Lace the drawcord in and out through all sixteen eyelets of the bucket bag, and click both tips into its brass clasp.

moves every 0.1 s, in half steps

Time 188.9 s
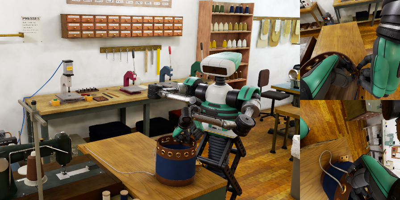C515 R560667671444581483569534436002t515536624i516559626m507545563r490543556l478542551e510617752 L554669664546587517573474436000t515462624i516443625m507455563r490458556l478458551e627639654

hold
Rm500500501
Rt500499500i500501500m500501503r500498503l500499501
R502498501m500499507r500498506l500498505
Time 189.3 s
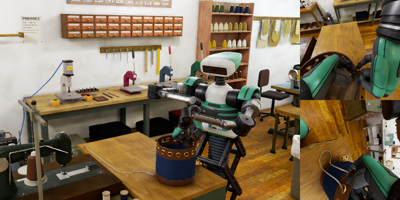C515 R560667671444581483569534436005t515533624i515560626m507545563r490542556l478542551e510617752 L554669664546587516573474436000t515462624i517443625m507455563r490458556l478458551e627639654

R506496505m500497506r500499505l500498504 L492498491
R511490508m500499506r500500503l501499506 L482498481
R514488508r500500502 L477496477
R514486508m499501503r500500502l501500504 L477494477
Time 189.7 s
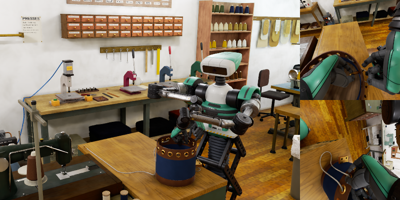C515 R562666672444581483569534436005t515533624i516561626m507544571r490541562l479539557e510616751 L551668661546587517573474436000t515462624i517443625m507455563r490458556l478458551e623637656

R512486507r500500502l500500502 L477494477t502489496r500499500
R511486506m500500502r500500502 L479496481e474474511
R508490503r500500502l500500501 L488498489
Rr500500502
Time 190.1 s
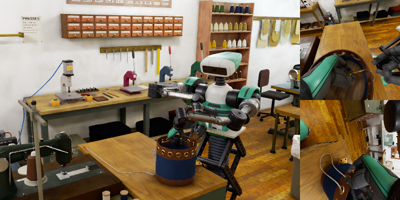C515 R564663673444581483569534436005t515533624i516561626m506544573r490541564l478539559e511615751 L547668657546587517573474436000t515462624i517443625m507455563r490457556l478458551e617632658

hold
hold
hold
hold
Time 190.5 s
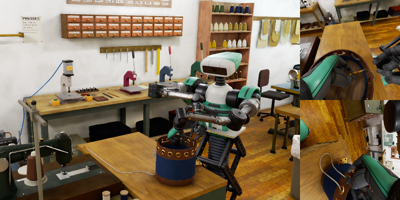C515 R564663673444581483569534436005t515533624i516561626m507544574r490541566l478539560e511615750 L547667657546587517573474436000t515462624i517444625m507455563r490457556l478458551e617632658

hold
L500500500
Rt500498501i499502500 L494496495
L482490484
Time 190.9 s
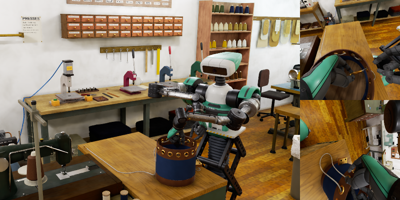C515 R564663673444581483569534436007t515532625i515562626m507544574r490541566l478539560e511615750 L546667656546587517573474436000t515462624i517444625m507455563r490457556l478458551e617632658

R498496499501504498500i500502500 L477484477501496498500
R497492498501508496500t500499500 L481482478501488496500
R496486495499516492500e503488500 L493484482502476491500
R493480492498526486500e500488503 L507486488505462486500
